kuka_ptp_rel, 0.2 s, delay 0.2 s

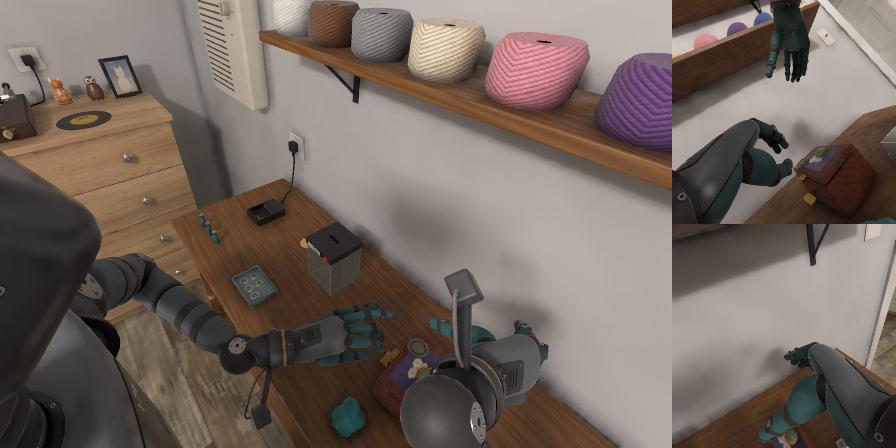R joints 43 32 -34 133 18 -98 110, 490 -91 295, 53 58 -62, 73 -68 -1, 96, tips 15 -12 123, 21 106 124, 4 106 125, -13 107 122, -28 104 102. L joints 21 50 -72 126 124 44 -85, 411 32 132, 68 -34 -65, -58 30 -76, 18, tips 16 -44 122, 21 -78 125, 4 -78 125, -15 -128 112, -33 -115 94. Torso joints 707. Camera 175 -159 687, 49 59 -64, 78 -62 2

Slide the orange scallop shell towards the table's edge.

L: PTP_REL {A1 0.98, A2 10.75, A3 2.26, A4 2.58, A5 4.37, A6 -4.75, A7 4.48}
L: GRIP(17.8)
